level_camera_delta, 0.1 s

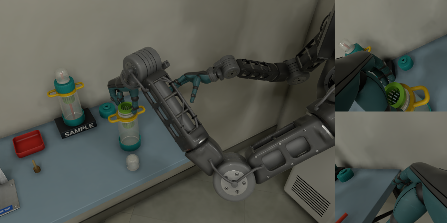R 54 704 943, -57 58 -59, -72 0 69, 96, tips 15 -12 123, 21 106 124, 4 106 125, -13 107 122. L -131 557 689, -1 100 -1, 71 1 -70, 54, tips 15 -12 124, 24 -80 125, 6 -81 125, -10 -41 59. Base. Camera 727, 0 65 76, 100 0 0

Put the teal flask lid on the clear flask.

L500490500500499500523t500514500i500485500m500485500r500501505 B500500500
